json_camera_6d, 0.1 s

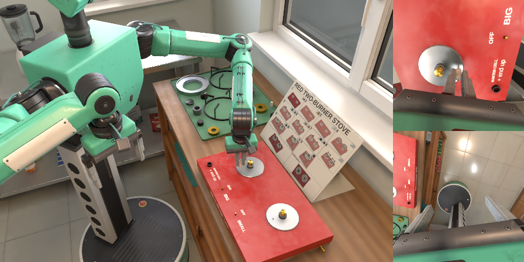R -181 88 797, 6 75 65, -73 48 -49, 110. L 168 119 1298, 6 76 65, -99 12 -4, 12. Base. Camera 1055, -6 -76 -65
{"right": {"position": [-0.181, 0.088, 0.797], "rotation": [0.686, 0.447, -0.574, -0.725, 0.480, -0.493], "gripper": 0.110}, "left": {"position": [0.168, 0.119, 1.298], "rotation": [0.107, 0.641, -0.760, -0.992, 0.116, -0.042], "gripper": 0.012}, "base": [0.000, 0.000, 0.000]}

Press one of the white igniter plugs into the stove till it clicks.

{"right": {"position": [-0.181, 0.087, 0.797], "rotation": [0.686, 0.447, -0.574, -0.726, 0.479, -0.494], "gripper": 0.110}, "left": {"position": [0.169, 0.127, 1.305], "rotation": [0.108, 0.640, -0.760, -0.992, 0.116, -0.042], "gripper": 0.000}, "base": [0.000, 0.000, 0.000]}
